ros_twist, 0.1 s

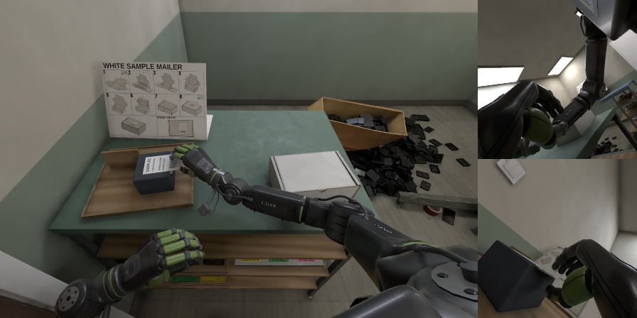R 615 -2 934, 72 52 -46, 38 27 89, 28, tips 15 25 124, 21 68 126, 4 68 126, -13 69 122, -27 72 109. L 291 2 961, 7 -90 -43, -4 43 -90, 15, tips 15 -32 124, 21 -62 125, 4 -62 125, -13 -63 122, -27 -65 109. Base. Head -20 45. Camera 99 -27 1430, 66 -24 -71, -34 -94 0

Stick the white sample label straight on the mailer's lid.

right_twist: {linear: {x: 0.000, y: 0.000, z: 0.000}, angular: {x: 0.00, y: 0.00, z: 0.00}}
right_gripper: {position: 0.028}
right_thumb: {thumb_x: 0.000, thumb_y: 0.000, thumb_z: 0.000}
right_index: {index_x: 0.000, index_y: 0.000, index_z: 0.000}
right_middle: {middle_x: 0.000, middle_y: 0.000, middle_z: 0.000}
right_ring: {ring_x: 0.000, ring_y: 0.000, ring_z: 0.000}
right_little: {little_x: 0.000, little_y: 0.000, little_z: 0.000}
left_twist: {linear: {x: 0.000, y: 0.000, z: 0.000}, angular: {x: 0.00, y: 0.00, z: 0.00}}
left_gripper: {position: 0.015}
left_thumb: {thumb_x: 0.000, thumb_y: 0.000, thumb_z: 0.000}
left_index: {index_x: 0.000, index_y: 0.000, index_z: 0.000}
left_middle: {middle_x: 0.000, middle_y: 0.000, middle_z: 0.000}
left_ring: {ring_x: 0.000, ring_y: 0.000, ring_z: 0.000}
left_little: {little_x: 0.000, little_y: 0.000, little_z: 0.000}
cmd_vel: {linear: {x: 0.000, y: 0.000}, angular: {z: 0.00}}
head: {pan: 0.00, tilt: 0.00}
